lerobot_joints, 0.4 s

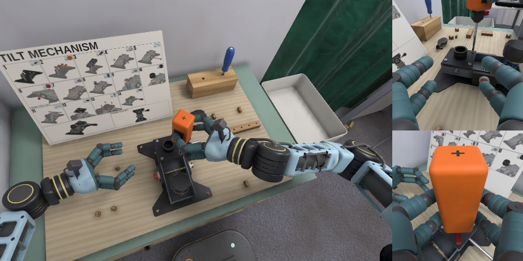R joints 52 29 -67 125 14 -58 138, 484 81 216, 70 63 -34, 67 -74 1, 35, tips 19 -25 129, 19 26 131, -19 26 131, -19 -25 130. L joints 38 72 -56 87 161 -61 -13, 492 247 126, 24 -94 -22, -97 -25 -1, 59, tips 19 38 131, 19 -38 131, -19 -37 132, -19 38 131. Torso joints 640. Base. Camera 253 182 692, 42 -25 -87, -33 -94 11
{"right_j1.pos": 51.7, "right_j2.pos": 28.7, "right_j3.pos": -66.6, "right_j4.pos": 125.2, "right_j5.pos": 14.3, "right_j6.pos": -58.0, "right_j7.pos": 138.3, "right_grip.pos": 31, "right_thumb_x.pos": 18.6, "right_thumb_y.pos": -25.3, "right_thumb_z.pos": 129.4, "right_index_x.pos": 18.6, "right_index_y.pos": 26.0, "right_index_z.pos": 130.7, "right_middle_x.pos": -18.6, "right_middle_y.pos": 26.3, "right_middle_z.pos": 130.6, "right_ring_x.pos": -18.6, "right_ring_y.pos": -25.2, "right_ring_z.pos": 130.2, "left_j1.pos": 38.1, "left_j2.pos": 71.8, "left_j3.pos": -56.5, "left_j4.pos": 86.6, "left_j5.pos": 160.8, "left_j6.pos": -61.0, "left_j7.pos": -13.4, "left_grip.pos": 53, "left_thumb_x.pos": 18.8, "left_thumb_y.pos": 37.5, "left_thumb_z.pos": 131.2, "left_index_x.pos": 18.6, "left_index_y.pos": -38.0, "left_index_z.pos": 131.3, "left_middle_x.pos": -18.6, "left_middle_y.pos": -37.4, "left_middle_z.pos": 131.6, "left_ring_x.pos": -18.6, "left_ring_y.pos": 38.1, "left_ring_z.pos": 130.8, "t1.pos": 639.5, "forward.pos": 0.0, "left.pos": 0.0, "turn_left.pos": 0.0}

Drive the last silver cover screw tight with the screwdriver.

{"right_j1.pos": 52.8, "right_j2.pos": 29.0, "right_j3.pos": -65.8, "right_j4.pos": 125.7, "right_j5.pos": 16.7, "right_j6.pos": -58.2, "right_j7.pos": 137.4, "right_grip.pos": 18, "right_thumb_x.pos": 18.6, "right_thumb_y.pos": -2.6, "right_thumb_z.pos": 121.7, "right_index_x.pos": 18.6, "right_index_y.pos": -10.7, "right_index_z.pos": 111.9, "right_middle_x.pos": -19.6, "right_middle_y.pos": -10.6, "right_middle_z.pos": 111.7, "right_ring_x.pos": -18.6, "right_ring_y.pos": 8.9, "right_ring_z.pos": 115.1, "left_j1.pos": 38.0, "left_j2.pos": 71.9, "left_j3.pos": -56.5, "left_j4.pos": 86.7, "left_j5.pos": 160.9, "left_j6.pos": -60.9, "left_j7.pos": -13.5, "left_grip.pos": 53, "left_thumb_x.pos": 18.8, "left_thumb_y.pos": 37.7, "left_thumb_z.pos": 131.2, "left_index_x.pos": 18.6, "left_index_y.pos": -38.5, "left_index_z.pos": 131.2, "left_middle_x.pos": -18.6, "left_middle_y.pos": -37.7, "left_middle_z.pos": 131.6, "left_ring_x.pos": -18.6, "left_ring_y.pos": 38.3, "left_ring_z.pos": 131.6, "t1.pos": 639.7, "forward.pos": 0.0, "left.pos": -0.1, "turn_left.pos": 0.0}
